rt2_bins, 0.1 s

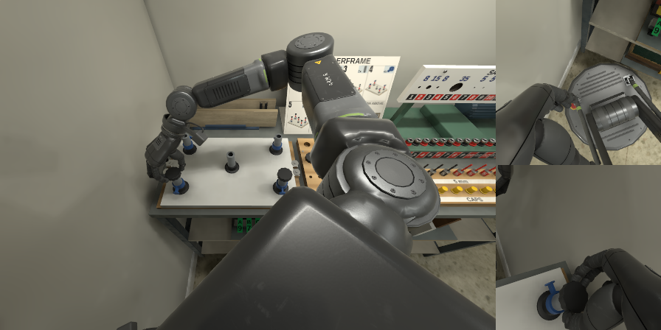R 421 -119 942, 0 -1 -100, 13 99 -1, 38, tips 15 19 124, 24 72 125, 6 72 125, -10 41 61, -21 39 55. L 101 145 789, -61 -35 -71, -75 -2 66, 96, tips 15 12 123, 21 -106 124, 4 -106 125, -13 -107 122, -28 -104 102. Base. Head -46 54. Camera 47 -54 1417, 40 -42 -81, -72 -69 1

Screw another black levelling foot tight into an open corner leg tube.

0 128 128 128 128 128 103 194 128 128 128 128 128 128 128 128 128 128 128 128 128 128 128 128 128 128 128 128 128 0 128 128 128 128 128 128 128 128 128 128 128 128 128 128 128 128 128 128 128 128
